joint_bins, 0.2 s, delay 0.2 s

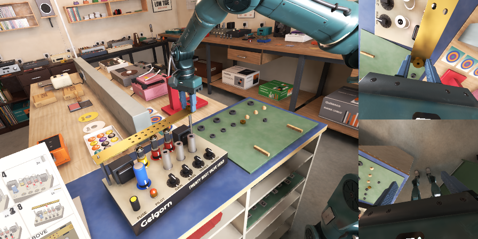R joints 102 12 -85 79 -80 99 -112, 481 -10 324, 0 0 -100, 0 -100 0, 110. L joints 28 123 -71 91 125 -56 112, 177 666 190, 0 0 -100, 51 86 -1, 36. Torso joints 502. Base. Camera -475 520 542, 82 24 -52, 21 -97 -12

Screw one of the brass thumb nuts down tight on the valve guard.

128 128 128 128 128 128 128 255 114 131 131 129 140 135 192 83 128 128 128 128
